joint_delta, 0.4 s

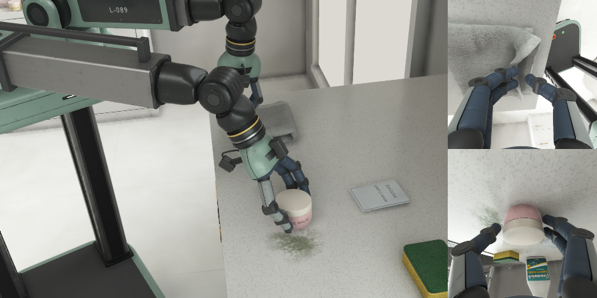R joints -40 87 268 0 -60 -90, 665 341 27, 35 29 -89, -64 77 0, 69, tips 0 -45 146, 12 40 147, -12 41 147. L joints 38 92 6 -1 -100 26, 356 414 54, -12 -7 -99, -43 -90 12, 10, tips 0 13 143, 12 -14 145, -12 -14 145. Torso joints 683. Camera 1273 -81 641, -75 37 -55, 49 86 -9

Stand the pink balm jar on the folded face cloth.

R500500500500500500486t500507500i500492500m500492500 L554578500500427444526t500514503i500489502m500488502
